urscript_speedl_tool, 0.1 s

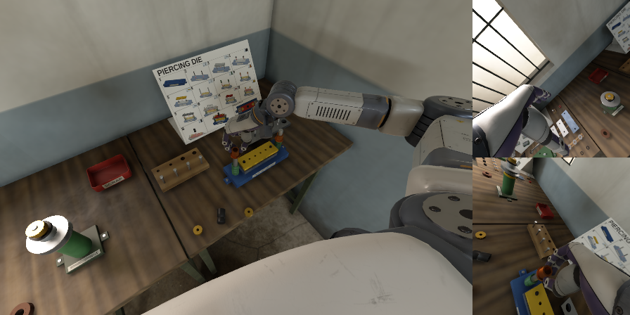R 0 507 415, -3 100 -6, -96 -2 27, 12, tips 15 33 124, 24 64 125, 6 55 123, -10 43 56, -22 42 51. L -595 132 -3, 0 100 0, 41 0 -91, 96, tips 15 12 123, 21 -106 124, 4 -106 125, -13 -107 122, -28 -104 102. Base. Head -24 53. Camera 1512, 0 80 60, 100 0 0

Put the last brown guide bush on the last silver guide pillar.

speedl(in_tool([-0.001, -0.001, 0.011, 0.00, 0.00, 0.00]), a=5) # right
rq_move(255) # right
set_thumb([0.000, 0.000, 0.000]) # right
set_index([0.000, 0.000, 0.000]) # right
set_middle([0.000, 0.000, 0.000]) # right
set_ring([0.000, 0.000, 0.000]) # right
set_little([0.000, 0.000, 0.000]) # right
speedl(in_tool([0.000, 0.000, 0.000, 0.00, 0.00, 0.00]), a=5) # left
rq_move(0) # left
set_thumb([0.000, 0.000, 0.000]) # left
set_index([0.000, 0.000, 0.000]) # left
set_middle([0.000, 0.000, 0.000]) # left
set_ring([0.000, 0.000, 0.000]) # left
set_little([0.000, 0.000, 0.000]) # left
set_base([0.000, 0.000, 0.00])
set_head([0.00, 0.00])
